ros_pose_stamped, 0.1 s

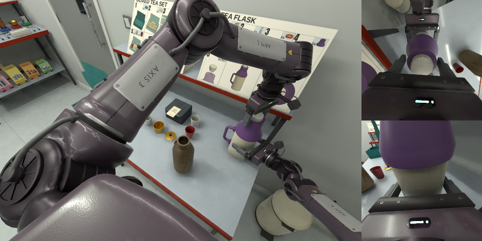R 621 110 92, 24 95 -20, 97 -25 0, 99. L 621 108 239, 1 0 -100, -94 34 -1, 84. Base. Head 41 48. Camera 116 52 699, 50 44 -75, 66 -75 0
right_pose: {position: {x: 0.6208, y: 0.1098, z: 0.0919}, orientation: {x: -0.611, y: -0.476, z: -0.500, w: 0.387}}
right_gripper: {position: 0.0995}
left_pose: {position: {x: 0.6208, y: 0.1076, z: 0.2390}, orientation: {x: -0.575, y: 0.818, z: -0.003, w: 0.003}}
left_gripper: {position: 0.0837}
base: {forward: 0.0000, left: 0.0000, turn_left: 0.000}
head: {pan: 0.717, tilt: 0.837}

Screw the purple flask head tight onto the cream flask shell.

right_pose: {position: {x: 0.6206, y: 0.1097, z: 0.0891}, orientation: {x: -0.613, y: -0.477, z: -0.498, w: 0.386}}
right_gripper: {position: 0.0896}
left_pose: {position: {x: 0.6215, y: 0.1074, z: 0.2383}, orientation: {x: -0.729, y: 0.684, z: -0.002, w: -0.001}}
base: {forward: 0.0000, left: -0.0001, turn_left: 0.000}
